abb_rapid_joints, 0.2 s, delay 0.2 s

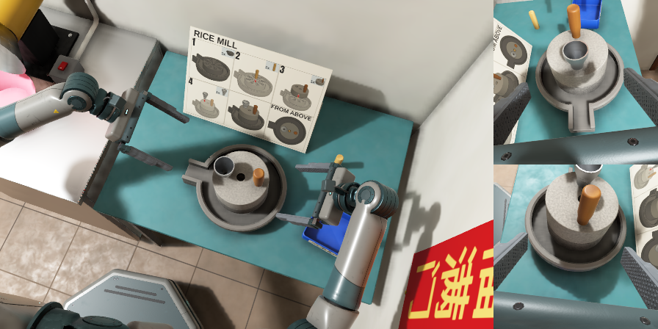R joints 10 57 11 85 97 -100 101, 504 -518 213, 16 66 -73, 98 -20 3, 128. L joints 56 10 -61 93 -102 65 -26, 565 -201 261, -7 -77 -64, -100 7 3, 128. Torso joints 797. Base. Camera 172 -479 1303, 33 8 -94, 19 -98 -1
T_ROB_R: MoveAbsJ [9.7,56.6,11.2,85.3,97.2,-99.5,100.7], vmax, fine, tool0;
T_ROB_R: g_MoveTo 128.0;
T_ROB_L: MoveAbsJ [56.2,10.2,-60.8,93.4,-101.6,65.1,-26.4], vmax, fine, tool0;
T_ROB_L: g_MoveTo 128.0;
Set_torso [797.0];
Set_base [0.0,0.0,0.0];

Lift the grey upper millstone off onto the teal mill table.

T_ROB_R: MoveAbsJ [15.2,55.1,2.9,81.0,98.3,-98.2,99.0], vmax, fine, tool0;
T_ROB_L: MoveAbsJ [57.0,2.2,-66.7,80.4,-103.2,65.8,-35.3], vmax, fine, tool0;
Set_base [-0.1,0.2,0.0];
